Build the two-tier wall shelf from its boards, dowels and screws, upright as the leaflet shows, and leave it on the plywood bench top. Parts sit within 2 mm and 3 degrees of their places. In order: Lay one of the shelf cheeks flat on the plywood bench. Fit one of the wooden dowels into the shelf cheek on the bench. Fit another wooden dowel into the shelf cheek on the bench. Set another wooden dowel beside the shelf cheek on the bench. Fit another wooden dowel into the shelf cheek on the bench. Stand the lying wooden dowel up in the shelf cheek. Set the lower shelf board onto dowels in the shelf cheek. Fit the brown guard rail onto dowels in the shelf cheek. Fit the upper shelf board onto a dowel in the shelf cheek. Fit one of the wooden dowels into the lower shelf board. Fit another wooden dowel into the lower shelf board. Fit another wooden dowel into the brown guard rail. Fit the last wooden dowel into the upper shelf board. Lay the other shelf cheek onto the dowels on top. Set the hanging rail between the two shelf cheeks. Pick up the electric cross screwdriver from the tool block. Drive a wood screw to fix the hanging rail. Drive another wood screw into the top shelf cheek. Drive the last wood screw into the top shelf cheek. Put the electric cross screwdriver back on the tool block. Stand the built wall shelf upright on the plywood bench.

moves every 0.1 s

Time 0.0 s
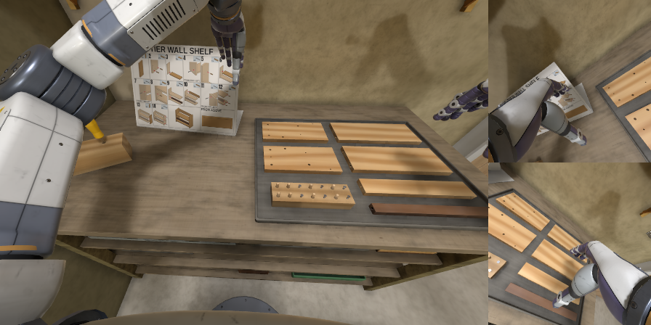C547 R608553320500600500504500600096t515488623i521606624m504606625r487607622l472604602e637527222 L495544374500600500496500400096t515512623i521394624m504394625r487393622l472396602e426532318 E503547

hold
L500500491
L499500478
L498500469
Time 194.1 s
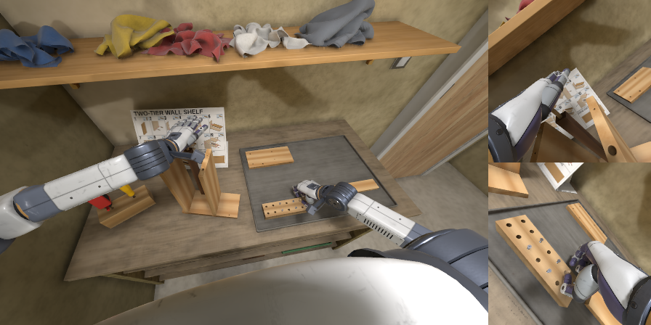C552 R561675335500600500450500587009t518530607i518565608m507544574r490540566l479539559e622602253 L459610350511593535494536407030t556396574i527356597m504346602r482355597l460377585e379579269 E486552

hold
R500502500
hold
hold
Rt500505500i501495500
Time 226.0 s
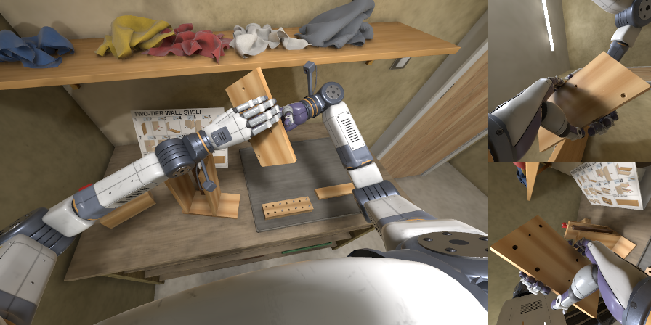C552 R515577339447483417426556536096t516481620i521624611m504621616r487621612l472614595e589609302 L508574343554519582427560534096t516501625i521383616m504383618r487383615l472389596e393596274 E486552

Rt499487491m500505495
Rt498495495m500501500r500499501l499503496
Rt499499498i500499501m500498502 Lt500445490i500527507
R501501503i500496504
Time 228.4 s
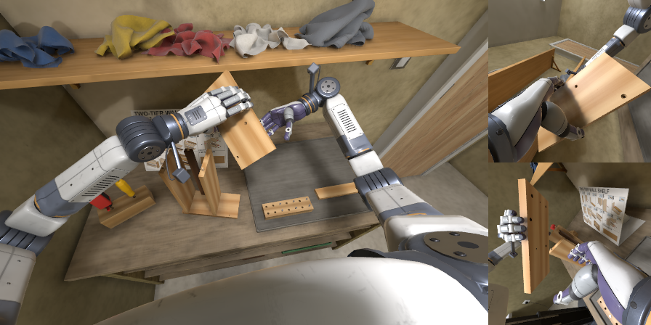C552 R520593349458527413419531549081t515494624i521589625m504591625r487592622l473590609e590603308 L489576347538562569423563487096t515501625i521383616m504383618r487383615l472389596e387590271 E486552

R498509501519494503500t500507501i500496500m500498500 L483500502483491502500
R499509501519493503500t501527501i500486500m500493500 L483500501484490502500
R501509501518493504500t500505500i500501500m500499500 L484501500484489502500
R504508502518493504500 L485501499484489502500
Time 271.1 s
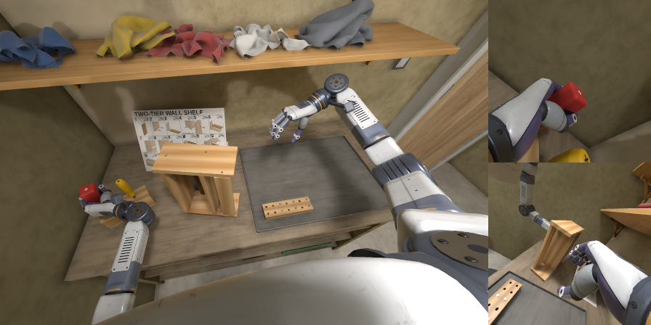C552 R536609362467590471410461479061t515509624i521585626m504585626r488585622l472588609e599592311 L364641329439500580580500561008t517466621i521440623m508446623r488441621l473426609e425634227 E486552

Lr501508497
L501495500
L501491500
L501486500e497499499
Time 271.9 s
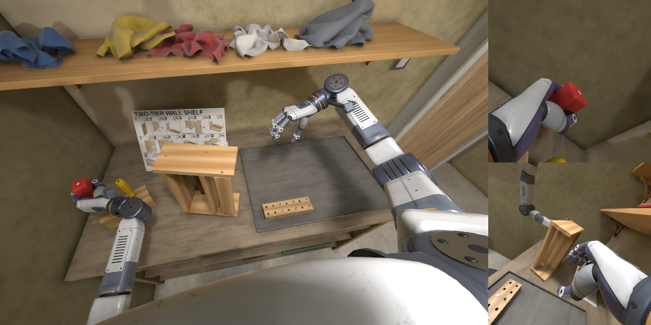C552 R536609362467590471410461479061t515509624i521585626m504585626r488585622l472588609e599592311 L364631329439500580580500561008t517466621i521440623m508447623r488441620l472427609e424634226 E486552

L501476500
L501479500
L500484500
L500489500
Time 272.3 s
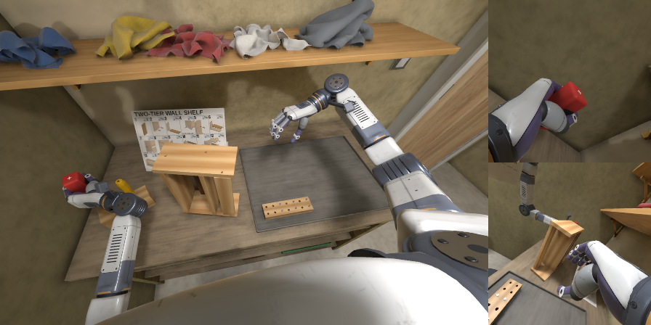C552 R536609362467590471410461479061t515509624i521585626m504585626r488585622l472588609e599592311 L364622329439500580580500561008t518466621i521440623m508447623r488442620l473428609e424634226 E486552

hold
hold
hold
Lt504454472i499527488r502520488l501515500
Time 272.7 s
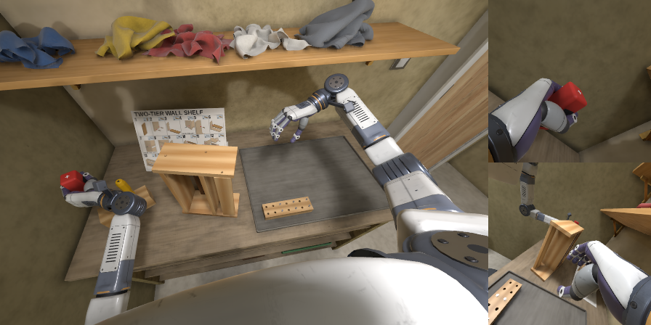C552 R536609362467590471410461479061t515509624i521585626m504585626r488585622l472588609e599592311 L364621329439500580580500561008t518466621i521440623m508447623r488442620l473428609e424634227 E486552

Lr502521488l502517499
Lm497513494l503514499
Lt501453472m498511495r502513493l503508499
Li499526488l503506499
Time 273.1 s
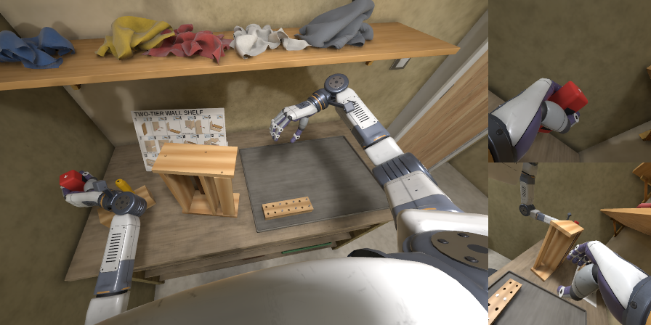C552 R536609362467590471410461479061t515509624i521585626m504585626r488585622l472588609e599592311 L364621329439500580580500561008t521468622i521441623m508449622r487449616l472437610e424634227 E486552

Lt499453472l503505499
Lt499452472l506503499
hold
hold
L507492497500500503500
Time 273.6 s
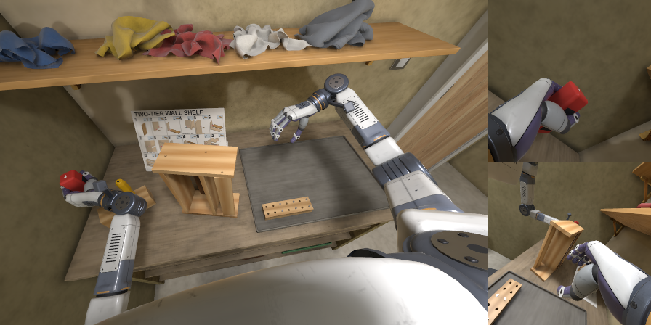C552 R536609362467590471410461479061t515509624i521585626m504585626r488585622l472588609e599592311 L364621329439500580580500561009t521469622i521441623m507450622r485450615l471438610e424634227 E486552

L516483494501500507500
L526473491502501511500
R501500499 L534467490502501514500e500500489
L539465490502502515500
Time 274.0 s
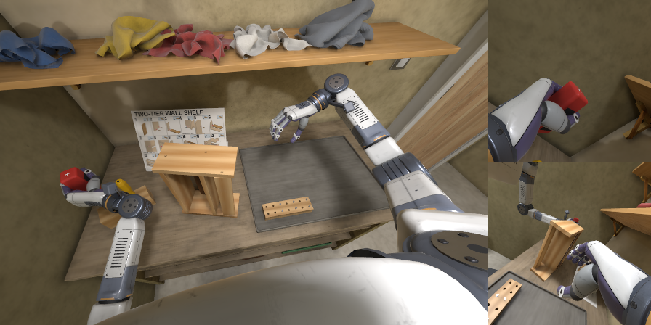C552 R536609362467590471410461479061t515509624i521585626m504585626r488585622l472588609e599592311 L373611325441490580579510560009t521469622i520441623m507450622r485450615l471438610e425634223 E486552

L540466491501503514500
L542468492499504513500
L543469493498505511500
L546471494497506510500
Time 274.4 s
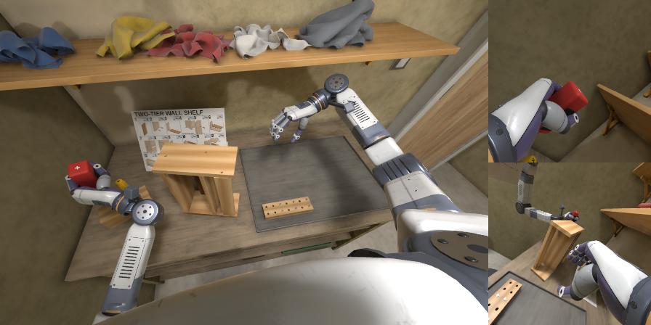C552 R536609362467590471410461479061t515509624i521585626m504585626r488585622l472588609e599592310 L391598322448480583579525556009t521469622i520441623m507450622r485450615l471438610e427635218 E486552

L547473495497506509500
L548475496496507507500e506501495
L548476497495508506500
L549478498494508505500e501501501
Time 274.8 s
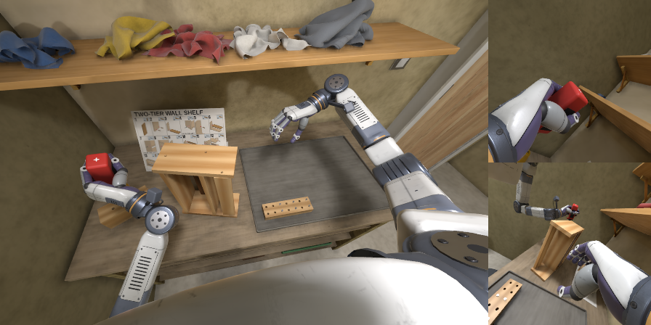C552 R536609362467590471410461479061t515509624i521585626m504585626r488585622l472588609e599592310 L411587321458480589581536546009t521469622i520441623m507450622r485450615l471438610e430635216 E486552

L550481498494509504500e499500505
L551482499493510503500e502501507
L551484500493511501500e502501512
L552486501493511500500e499501519
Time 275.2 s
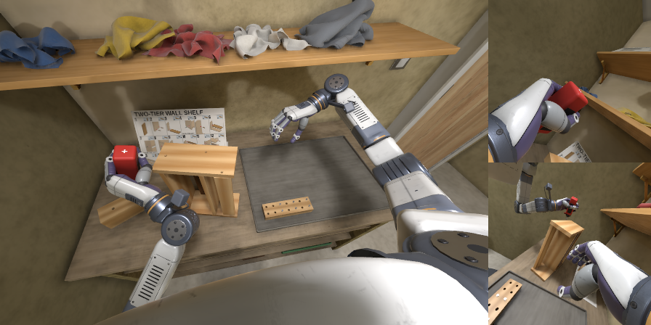C552 R536609362467590471410461479061t515509624i521585626m504585626r488585622l472588609e599592311 L432580320471488595584543532009t521469622i520441623m507450622r485450615l471438610e431636219 E486552

L552488502493512500500e494499527
L552490503492513499500e501499528
L552493503492514498500e515501521
L553495504492514497500e527503513
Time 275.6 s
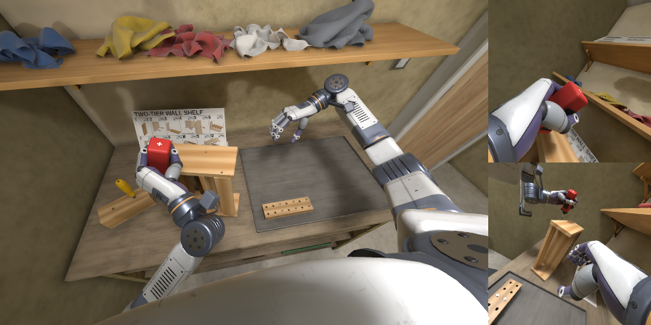C552 R536609362467590471410461479061t515509624i521585626m504585626r488585622l472588609e599592310 L454577321487498599589544512009t521469622i520441623m507450622r485450615l471438610e433636229 E486552

L554496504492515497500e530503510
L553498504493516496500
L552501504493517495500
L550504505493517494500e522499507
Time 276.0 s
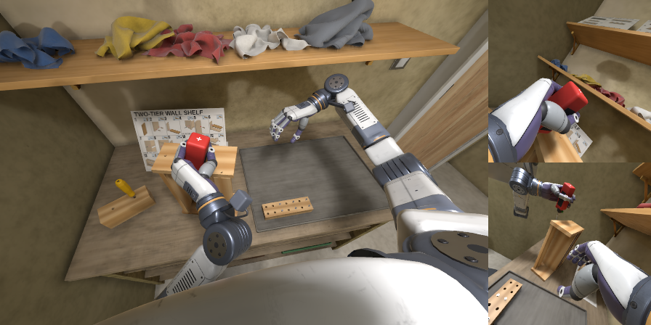C552 R536609362467590471410461479061t515509624i521585626m504585626r488585622l472588609e598592310 L476576323509508599592538488009t521469622i520441623m507450622r485450615l471438610e445636233 E486552

L549507505494517494500e509497517
L547509506495518494500e497496527
L544511506494518494500e494496526
L542513506495518494500e498497517
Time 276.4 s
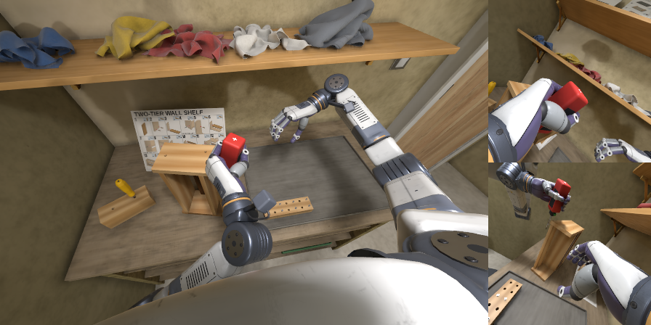C552 R536609362467590471410461479061t515509624i521585626m504585626r488585622l472588609e599592310 L497580325534514593588528463009t521469622i520441623m507450622r485450615l471438610e447635241 E486552

L540514506496518494500e500498507
L540517505496518493500e498499504
L537517505497518493500e495499504
L535520506498518494500
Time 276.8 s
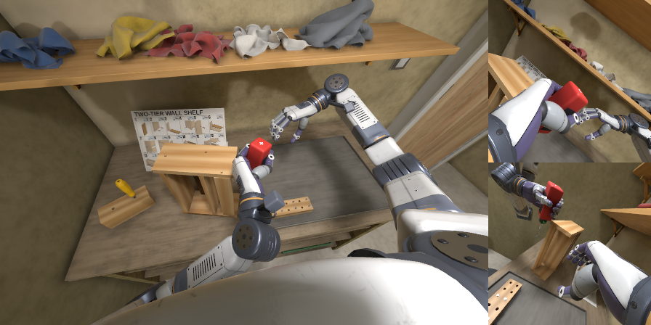C552 R536609362467590471410461479061t515509624i521585626m504585626r488585622l472588609e599592311 L513586327555514582580519443009t521469622i520441623m507450622r485450615l471438610e446634244 E486552

L533522507498519494500
L530524506499519494500
L528526506500519494500
L527528506500519495500
